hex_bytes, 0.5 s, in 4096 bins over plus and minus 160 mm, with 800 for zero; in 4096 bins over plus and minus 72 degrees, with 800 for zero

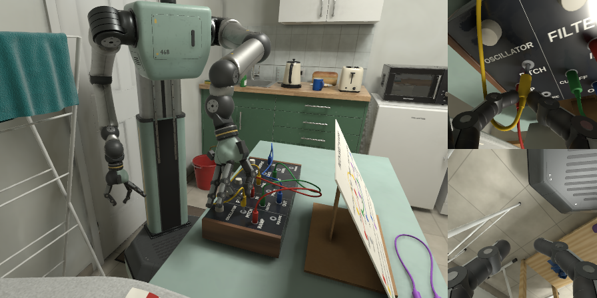R -446 653 1028, 3 99 -13, 85 5 52, 25, tips 0 -22 145, 23 102 129, 0 20 147, -23 102 129. L 53 364 616, 27 89 -36, 78 2 63, 7, tips 0 14 144, 23 -91 139, 0 -11 146, -23 -92 138. Base. Camera 1281, 1 36 93, 100 -1 0

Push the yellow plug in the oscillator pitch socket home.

800800800800800800CCC800800800800800800800800800800800800840808828802801803FFF80080780E80080080080080080080083681A800800800
